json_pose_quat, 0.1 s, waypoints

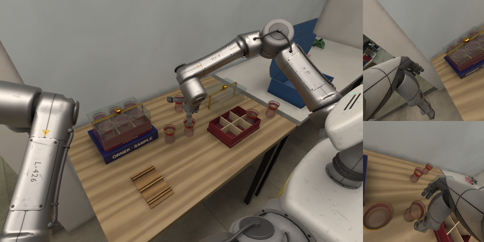R 599 -53 111, 0 0 -100, 67 -74 0, 74, tips 11 6 134, 25 96 135, 7 96 135, -11 44 71. L 622 461 275, 0 0 -100, -100 0 0, 104, tips 9 10 133, 25 -112 135, 6 -113 135, -11 -113 131. Base. Camera 99 445 700, 56 -50 -66, -66 -75 2
{"right": {"position": [0.599, -0.053, 0.111], "rotation": [0.000, 0.932, 0.362, 0.000], "gripper": 0.074, "thumb": [0.011, 0.006, 0.134], "index": [0.025, 0.096, 0.135], "middle": [0.007, 0.096, 0.135], "ring": [-0.011, 0.044, 0.071]}, "left": {"position": [0.622, 0.461, 0.275], "rotation": [0.001, 0.707, -0.707, -0.001], "gripper": 0.104, "thumb": [0.009, 0.010, 0.133], "index": [0.025, -0.112, 0.135], "middle": [0.006, -0.113, 0.135], "ring": [-0.011, -0.113, 0.131]}, "base": [0.000, 0.000, 0.000]}

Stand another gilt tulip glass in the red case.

{"right": {"position": [0.599, -0.053, 0.106], "rotation": [-0.003, 0.933, 0.360, 0.002], "gripper": 0.075, "ring": [-0.011, 0.044, 0.070]}, "left": {"position": [0.623, 0.461, 0.275]}, "base": [-0.001, 0.001, 0.001]}
